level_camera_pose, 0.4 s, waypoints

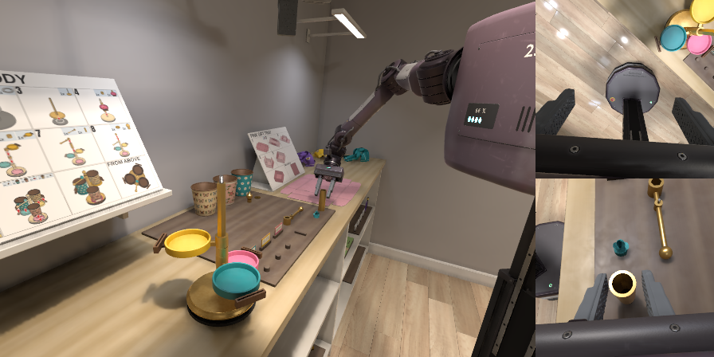R 233 365 1021, -32 74 -59, -88 0 47, 38. L 25 -77 287, 0 100 0, -12 0 99, 110. Base. Camera 443, 1 29 96, 100 -4 0
R558591505468574441412500547038 L506481322500600500488500599110 B500500500

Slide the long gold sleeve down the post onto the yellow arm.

R558591505468574441412500547000
